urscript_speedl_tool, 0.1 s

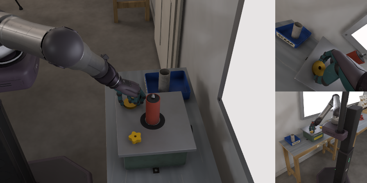R -41 933 915, 0 100 0, 99 0 12, 48, tips 15 13 124, 24 76 125, 6 76 125, -10 40 64, -21 39 58. Camera 1098, -1 69 72, 100 1 0

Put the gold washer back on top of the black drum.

speedl(in_tool([-0.007, 0.003, -0.106, 0.01, 0.00, -0.30]), a=5)
rq_move(169)
set_thumb([0.000, 0.000, 0.000])
set_index([-0.001, -0.011, -0.006])
set_middle([0.001, -0.012, -0.002])
set_ring([0.000, 0.000, -0.015])
set_little([0.010, 0.000, -0.015])
